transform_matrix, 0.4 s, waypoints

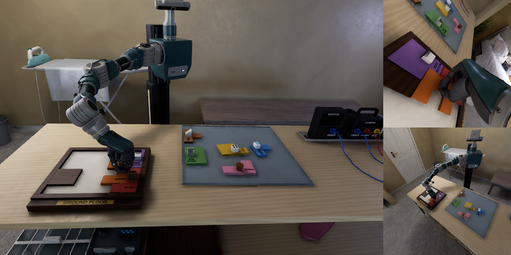R 577 -526 52, 14 -10 -99, 56 83 0, 11, tips 15 28 124, 15 63 125, 7 45 62, -10 43 56, -22 41 51. Base. Camera 1203 -732 531, -70 55 -45, 60 80 4
matrix: -0.818 0.559 0.135 0.577 0.551 0.829 -0.095 -0.526 -0.166 -0.004 -0.986 0.052; gripper: 0.011; thumb: 0.015 0.028 0.124; index: 0.015 0.063 0.125; middle: 0.007 0.045 0.062; ring: -0.010 0.043 0.056; little: -0.022 0.041 0.051
base: 0.000 0.000 0.000

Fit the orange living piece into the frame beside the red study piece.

matrix: -0.819 0.558 0.134 0.577 0.550 0.830 -0.095 -0.526 -0.165 -0.004 -0.986 0.053; gripper: 0.014; thumb: 0.015 0.027 0.124; index: 0.015 0.064 0.126; ring: -0.011 0.043 0.055; little: -0.021 0.041 0.051
